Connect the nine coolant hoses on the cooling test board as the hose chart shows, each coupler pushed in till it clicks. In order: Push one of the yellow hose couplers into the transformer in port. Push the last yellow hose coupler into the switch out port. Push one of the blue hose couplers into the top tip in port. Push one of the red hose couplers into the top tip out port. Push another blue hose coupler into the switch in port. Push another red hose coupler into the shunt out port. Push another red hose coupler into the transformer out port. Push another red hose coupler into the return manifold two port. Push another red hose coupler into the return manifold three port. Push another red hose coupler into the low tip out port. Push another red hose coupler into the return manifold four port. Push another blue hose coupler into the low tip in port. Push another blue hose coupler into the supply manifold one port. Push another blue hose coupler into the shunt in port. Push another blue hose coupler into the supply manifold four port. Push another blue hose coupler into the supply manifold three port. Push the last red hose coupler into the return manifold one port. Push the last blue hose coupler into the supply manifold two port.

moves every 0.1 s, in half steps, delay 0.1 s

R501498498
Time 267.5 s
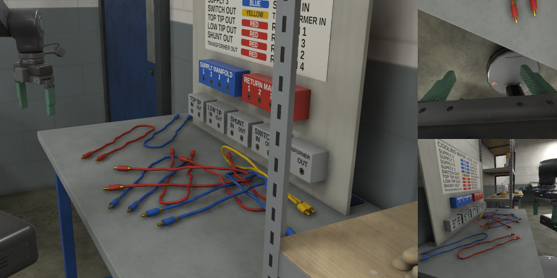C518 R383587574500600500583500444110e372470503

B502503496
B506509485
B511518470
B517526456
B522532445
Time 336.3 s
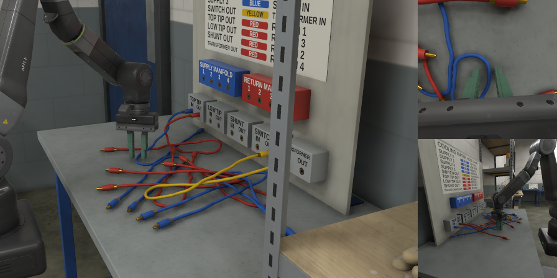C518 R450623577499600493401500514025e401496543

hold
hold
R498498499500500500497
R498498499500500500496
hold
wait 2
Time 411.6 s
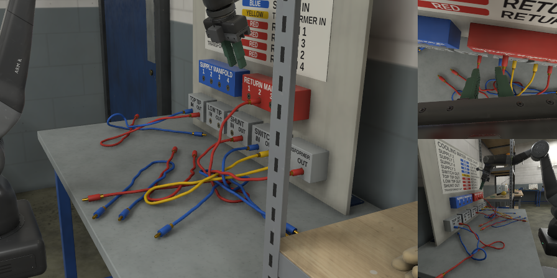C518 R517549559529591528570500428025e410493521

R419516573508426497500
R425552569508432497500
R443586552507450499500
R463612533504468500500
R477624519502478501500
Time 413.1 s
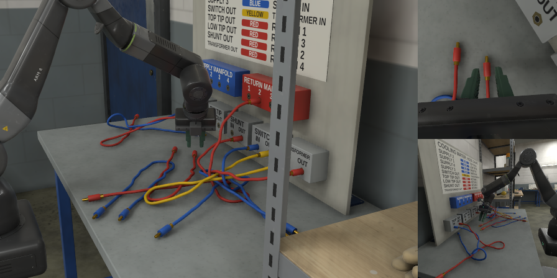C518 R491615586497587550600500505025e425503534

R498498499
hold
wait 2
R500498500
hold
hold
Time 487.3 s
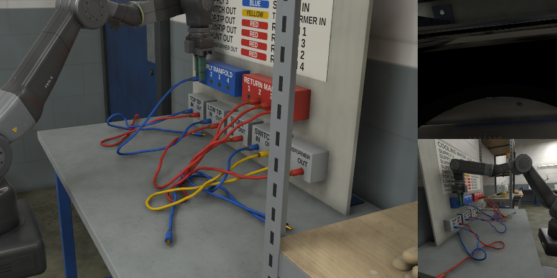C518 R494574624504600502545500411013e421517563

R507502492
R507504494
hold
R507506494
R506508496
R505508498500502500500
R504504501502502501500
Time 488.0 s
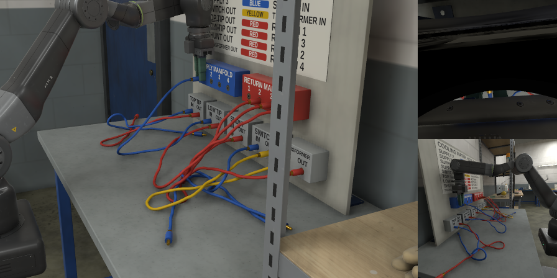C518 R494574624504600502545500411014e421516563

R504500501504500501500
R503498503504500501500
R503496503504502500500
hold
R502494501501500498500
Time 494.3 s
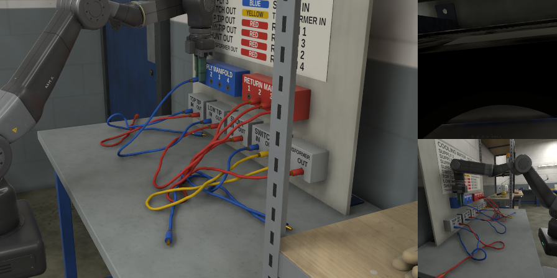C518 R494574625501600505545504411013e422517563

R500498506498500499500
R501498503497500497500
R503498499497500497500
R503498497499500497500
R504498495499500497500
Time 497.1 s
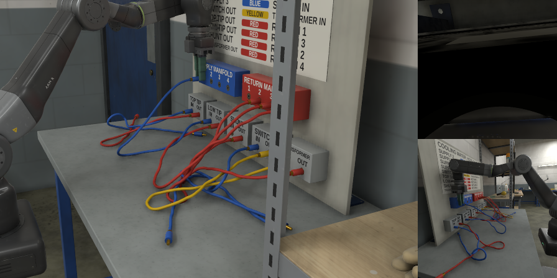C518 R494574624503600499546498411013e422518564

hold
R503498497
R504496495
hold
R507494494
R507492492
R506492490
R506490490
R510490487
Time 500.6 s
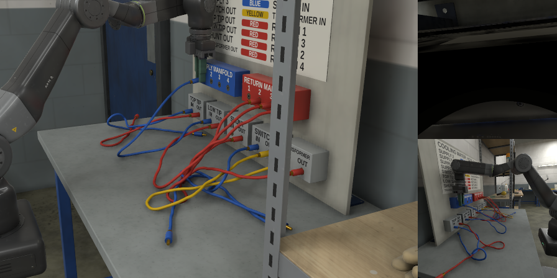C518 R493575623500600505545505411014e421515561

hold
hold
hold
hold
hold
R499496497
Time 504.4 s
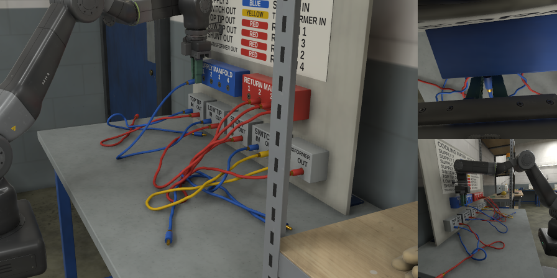C518 R491575621501600505545504411014e419512559

R456508474496498500500
R441524464494494500500
R435544459494488500500
R440564461496482500500
R449576465497480501500
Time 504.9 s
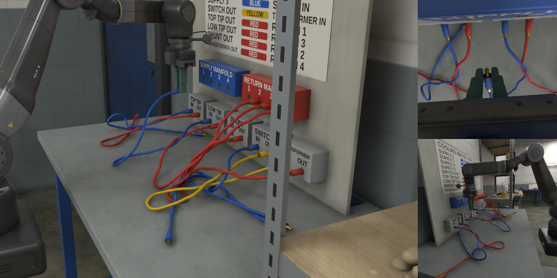C518 R478583613501600501551500414014e411504553

R458584470498478499500
R463588474500478500500
R468590479500484500500
R473590481500488500500
R481584484
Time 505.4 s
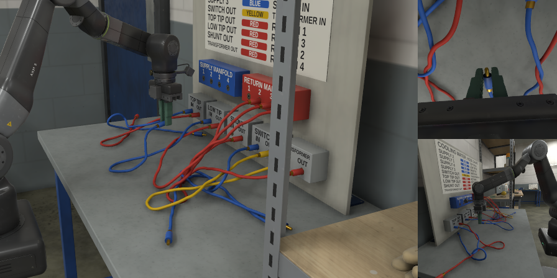C518 R467608607501600500566499425013e407502552

R489574489
R493552495
R497534497
R499514497
hold
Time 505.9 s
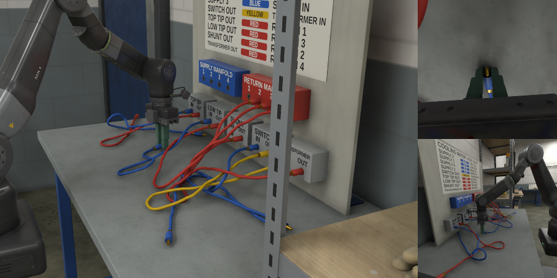C518 R465623605501600500567499426014e410506557

hold
hold
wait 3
R499498497
hold
hold
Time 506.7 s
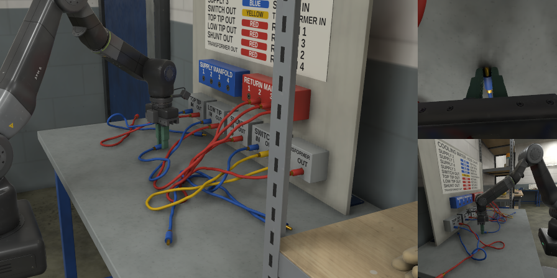C518 R465623605501600500567499426013e410507557

hold
R501498498500500500510
R501498498500500500508
hold
R498498499
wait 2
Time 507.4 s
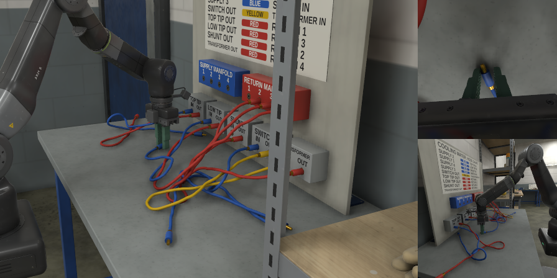C518 R465623605501600500567499426022e410507557

R498498495504500495500
R491496490518500481500
R485494483530500469497
R486494481534500464509
R489496485530500467500
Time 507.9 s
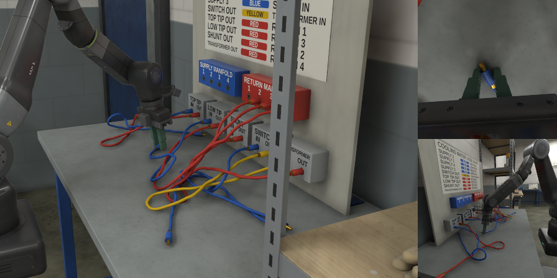C518 R463623603517597515567499426022e405501552

R492496493522500477500
R494498498513500488500
hold
R499500497503500499500
hold
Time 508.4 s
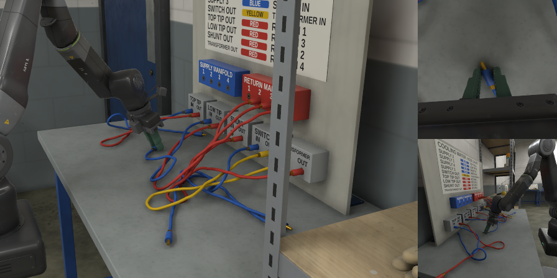C518 R462622602531591528567500426021e400498547

hold
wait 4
R501498498
R501500496
hold
hold
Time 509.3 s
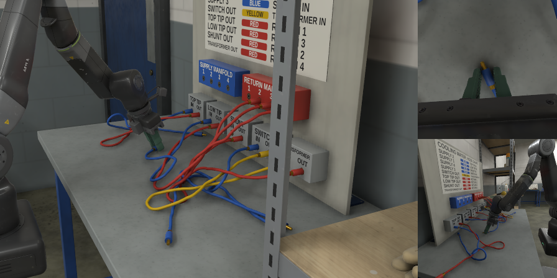C518 R462623602531591529567500426021e400498547

R496498494
R496498490
R497498492
hold
hold
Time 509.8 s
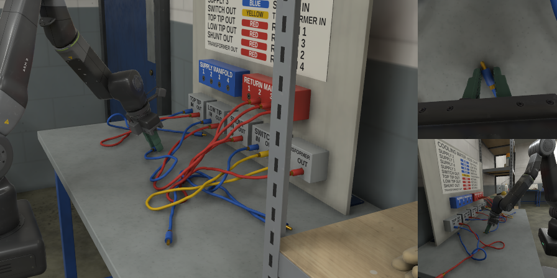C518 R462623601531591529567500426021e400497547

R499498497
hold
R499498497500500500490
R499498497500500500490
R498498499500500500490
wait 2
R501498498500500500493
R501498498500500500493
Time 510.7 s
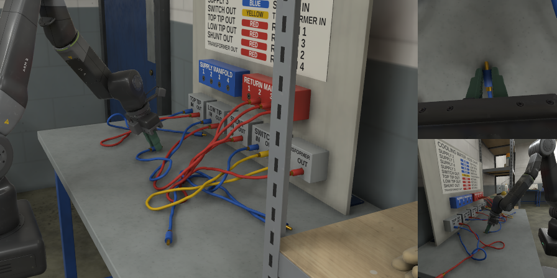C518 R461623601531591529567500426014e400497547

R499500497500500500493
R497486497
R496460494
R499430497500502500500
R503404503500504500500
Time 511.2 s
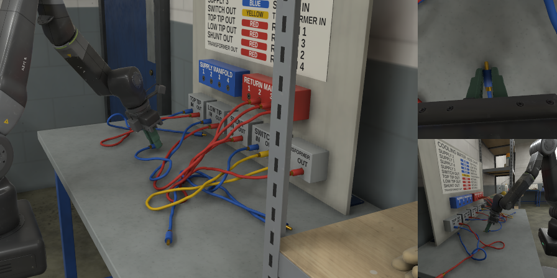C518 R461619600531591529567500426014e398495544

R510388508500506500500
R515382512500508500500
R516384513500508500500
R517384516498508499500
R525394523500512500500
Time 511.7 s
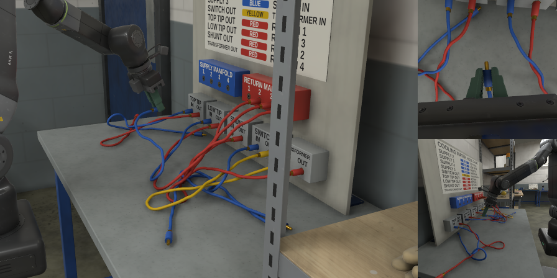C518 R464589603533591527563500422013e389489531

R538410534500516500500
R557444546500520500500
R575486560500522500500
R577512556500516500500
R562520540501508498500
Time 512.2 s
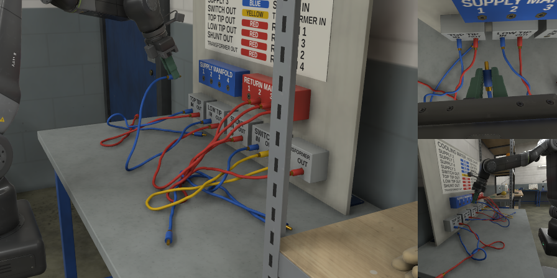C518 R477570614536591521549500413013e395492538

R536512519
R513504505
hold
hold
R499498497
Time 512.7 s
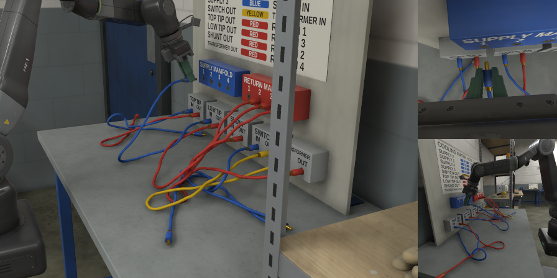C518 R487573620538591520546500411013e401497546

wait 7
R509498506500502500500
R519496512
R522498511500502500500
R518496509
R513498505
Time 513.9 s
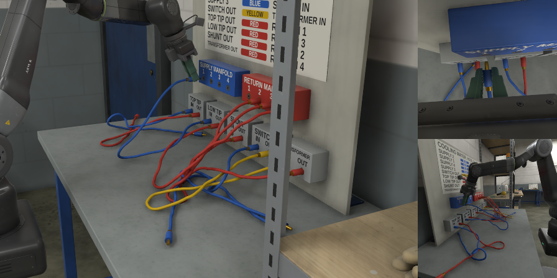C518 R490573622538591519545500411013e403499548

R509498504
hold
R501498498
hold
hold
R506498502
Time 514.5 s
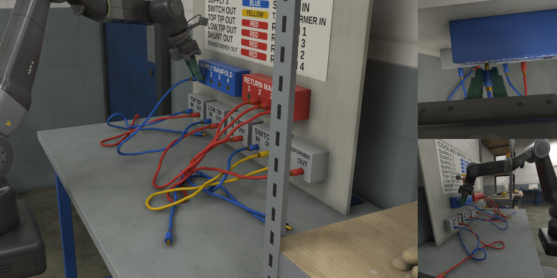C518 R492573624538590519545500411013e405500550

R509498504
R509498504
hold
hold
hold
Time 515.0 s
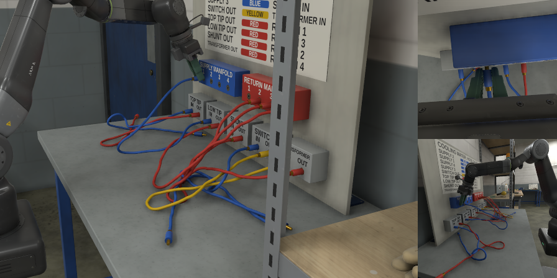C518 R494573624538591519545500411013e406501551

R499498497500500500500
hold
hold
hold
R501498498500500500510
R501498498500500500509
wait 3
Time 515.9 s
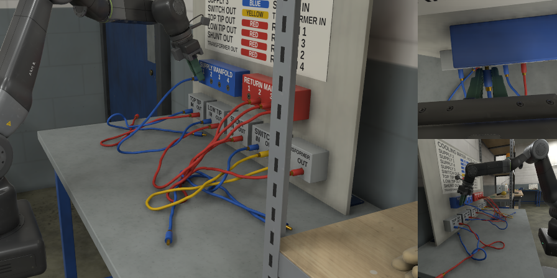C518 R494573624538591518545499411015e406501551

hold
R497498497
R493500495503498497500
R490502492505498493500
R492502493
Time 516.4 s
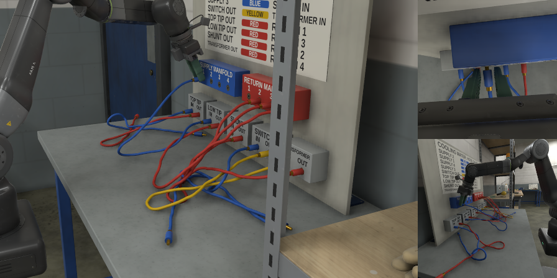C518 R493573624538590520546500411022e406501550

R497500497501498498500
hold
hold
hold
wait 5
R493498495
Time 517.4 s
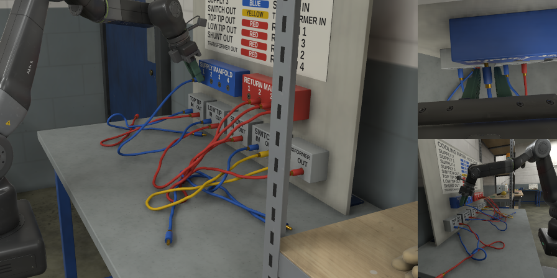C518 R493574624540589521547500412022e404500549

R490498492
hold
R497500497
hold
hold
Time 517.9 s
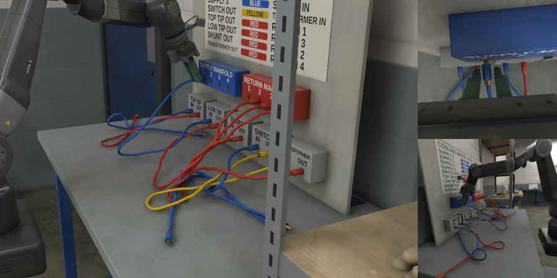C518 R491574623540589521547500412022e404499548

R499498497500500500478
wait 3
R499498497
hold
R501498498
R509498504503502499500
R520498508
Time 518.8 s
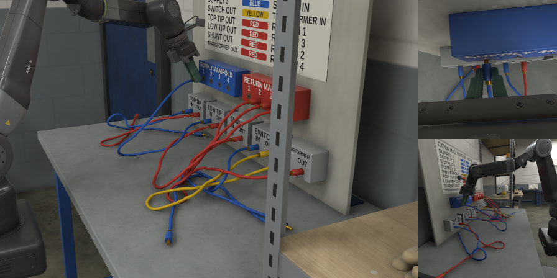C518 R491574623540589521547500412014e404499548

R529498514502500494500
R533498515
R520498508504498495500
R503500499503498499500
R499500497
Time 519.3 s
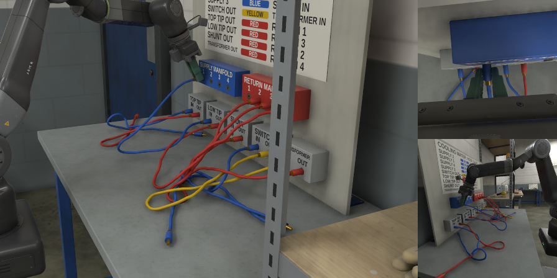C518 R493574624539590520547500412014e405501550

hold
hold
hold
hold
R501500498501502498512
hold
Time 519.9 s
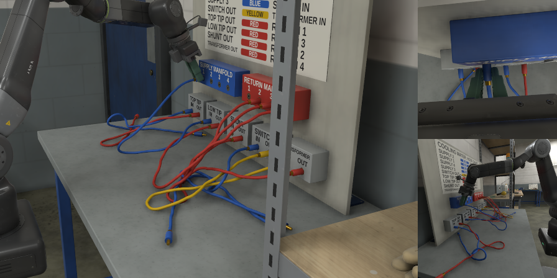C518 R493574624540589521547500412013e405500549

R501500498500500500500
hold
R498492495
R491474490
R488454482502502501500
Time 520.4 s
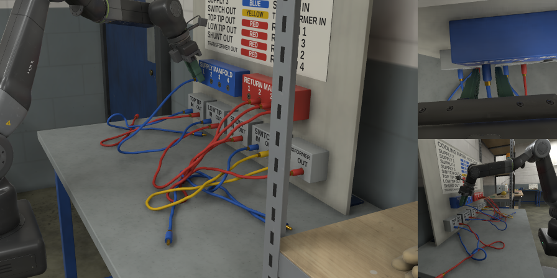C518 R493573623540589521546500411025e405500549

R494436457502508501500
R507428429500516500500
R522440406500524500500
R534460393500530500500
R540478384500532500500
